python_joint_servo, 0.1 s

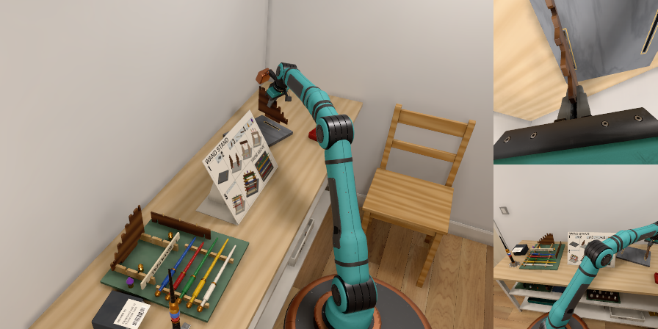R joints 50 31 66 13 63 -33, 728 -713 898, 38 -13 -92, 34 94 0, 6. Camera -17 1121 2004, 34 -72 -60, -90 -44 2
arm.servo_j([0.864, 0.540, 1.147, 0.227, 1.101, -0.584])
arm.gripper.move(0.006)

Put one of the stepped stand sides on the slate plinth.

arm.servo_j([0.864, 0.545, 1.177, 0.231, 1.065, -0.593])
arm.gripper.move(0.000)
